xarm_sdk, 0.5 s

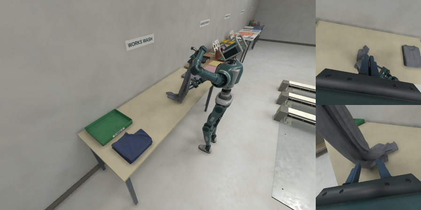R 441 35 148, 51 76 -41, 83 -56 -1, 45. L 435 154 558, 66 -6 -75, -10 -99 -1, 4. Base. Camera -185 1534 1110, 48 -61 -62, -80 -61 -2
right.set_servo_cartesian([440.5, 35.2, 148.2, -178.3, -65.9, 54.5])
right.set_gripper_position(347)
left.set_servo_cartesian([434.5, 154.3, 557.7, -179.6, -41.7, -6.1])
left.set_gripper_position(29)
base.move(0.0, 0.0, 0.0)

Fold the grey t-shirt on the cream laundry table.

right.set_servo_cartesian([454.4, 60.5, 156.1, -177.7, -67.8, 53.3])
left.set_servo_cartesian([434.3, 154.3, 558.0, -179.6, -41.6, -6.1])
left.set_gripper_position(43)
base.move(0.0, 0.1, 0.0)
